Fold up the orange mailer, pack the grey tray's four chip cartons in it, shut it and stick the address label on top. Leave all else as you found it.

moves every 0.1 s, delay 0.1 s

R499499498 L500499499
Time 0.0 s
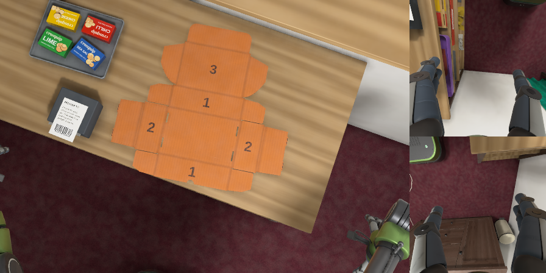C581 R610842236500600500533500594126t500425646i512574647m488574647e567751189 L360842283500600500467500406126t500575645i512426647m488426647e397768221

B503503499
B511510497
B522519494
B532528492
B540534490
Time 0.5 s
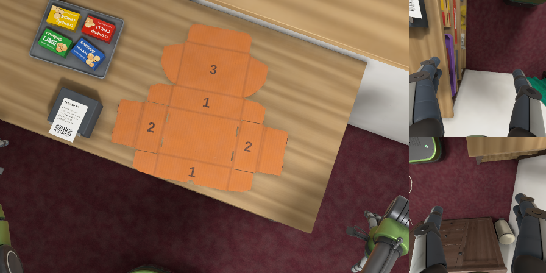C581 R608842240500600500534500594126t500425646i512574647m488574647e566751194 L360840290500600500466500406126t500575645i512426647m488426647e395767227

B546539488
B548541488
B546540488
B541535489
B534529491
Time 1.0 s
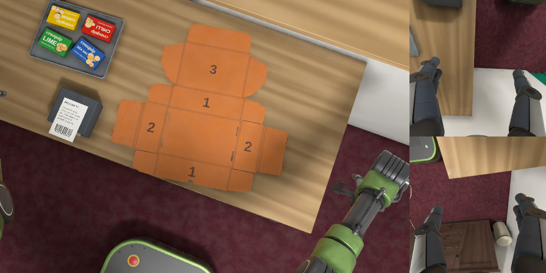C581 R601842266500600499538501593126t500425646i512574647m488574647e558751218 L354842326500600499462500408126t500575645i512426647m488426647e389767258

B525521493
B515512496
hold
hold
L501497496
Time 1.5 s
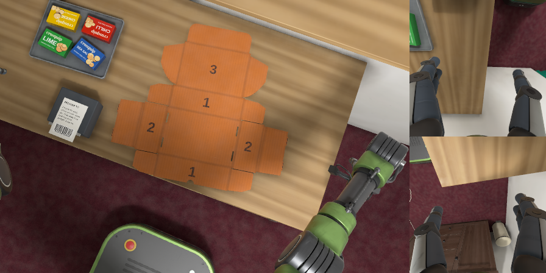C581 R600842274500600499540501592126t500425646i512574647m488574647e554752230 L354842338500600499461500408126t500575645i512426647m488426647e386768273

hold
R498498500
hold
hold
hold
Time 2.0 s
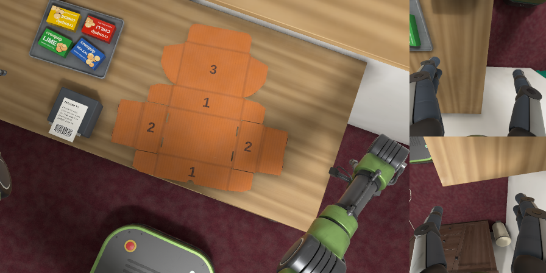C581 R599842274500600500540500592126t500425646i512574647m488574647e554751230 L354842338500600500461500408126t500575645i512426647m488426647e386767273

hold
hold
hold
hold
R485510516510506498500 L521508511508497498500t500497500i500504500m500504500
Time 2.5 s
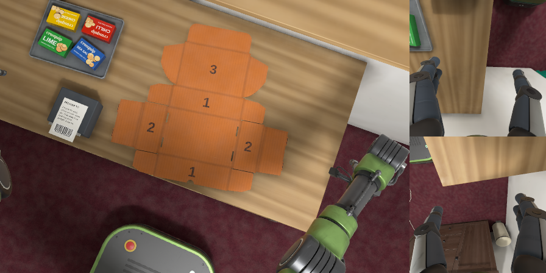C581 R600842273500600500540500592126t500425646i512574647m488574647e554751230 L354842338500600500461500408126t500575645i512426647m488426647e386768273

R471520534519513497500 L543517522517494496500t500488500i500512500m500512500
R458527547525519498500 L561521529523491494500t500488500i500512500m500512500
R454525551525522501500 L566516529525489493500t500489500i500511500m500511500
R450521551524525506500 L569504527524487491500t500489500i500511500m500511500
R448516550523527509500 L572495525523484489500t500489500i500511500m500511500
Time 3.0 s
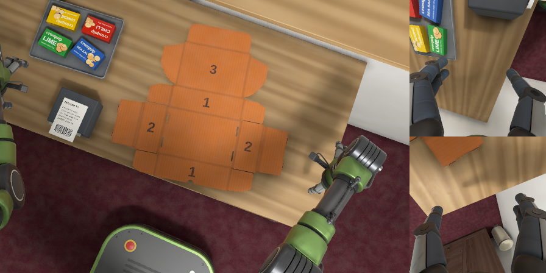C581 R586850290505597525558477578126t500425646i512574647m488574647e545762225 L373848348505597525471525408103t500561646i512441647m488441647e392772268

R445509547523530512500 L574488521522482486500t500489500i500511500m500511500
R442504543523531514500 L575488516521480484500t500489500i500511500m500511500
R441499536521532517500 L576491510519478481500t500497500i500503500m500503500
R441495529520531520500 L578497505517476478500t500486499i500511500m500511500
R442490522517531523500 L577506498513474475500t500498500i500501500m500501500
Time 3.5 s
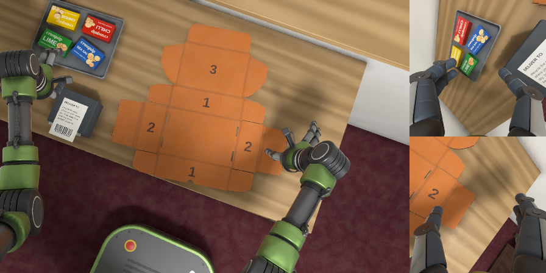C581 R563854309505585552589472537126t500425646i512574647m488574647e533771218 L405844357512583555505554416076t500547646i512454647m488454647e401779256

R444486518515530526500 L576515492509472472500t500486498i500511499m500511499
R447484515513529528500 L573519486505471470500t500503500i500498500m500498500
R453487515511526527500 L569517480502471469500i500498500m500498500
R464498525508518520500 L564509474499471469500
R477509535 L560501469495472468500
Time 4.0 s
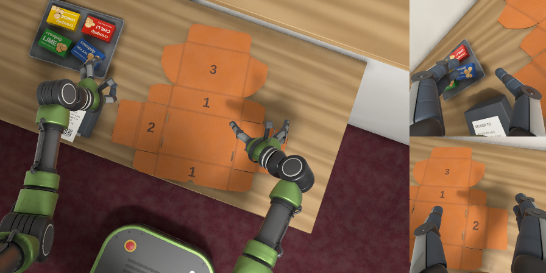C581 R541848318501575566600504494126t500425646i512574647m488574647e522780207 L436850353516571568558549435067t500542646i512458647m488458647e406784243

R489511530 L556495466491473468500
R496507517 L552493464488475467500
L547493465486476468500
L540496470486478469500
R499498498 L527505493489484478500
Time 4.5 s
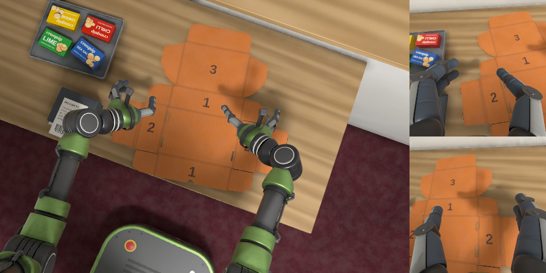C581 R537852327500574568599510489126t500425646i512574647m488574647e523776215 L459849339522573565592506461069t500544646i512458647m488458647e407787229

L513514516
L504514524
hold
hold
hold
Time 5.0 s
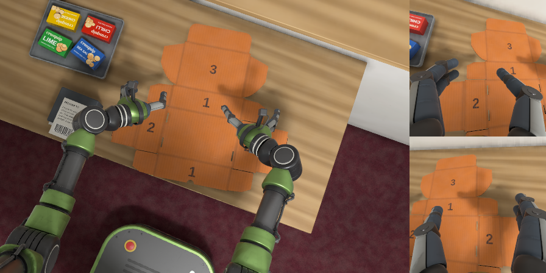C581 R537852327500574568599510489126t500425646i512574647m488574647e523776215 L464853343527574562595490472069t500544646i512458647m488458647e409786234

hold
hold
hold
R500500500
R500504500e501503502 L500505500e501504502
